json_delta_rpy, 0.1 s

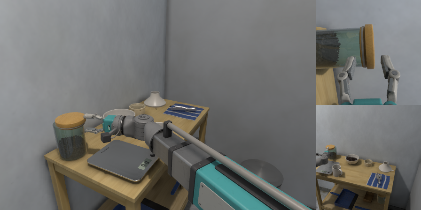R 711 365 148, 40 92 0, 0 -1 100, 40. Camera 62 306 458, 89 -26 -37, -28 -96 1

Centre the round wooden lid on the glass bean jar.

{"arm": {"position": {"x": -4.5, "y": -2.1, "z": 0.2}}}
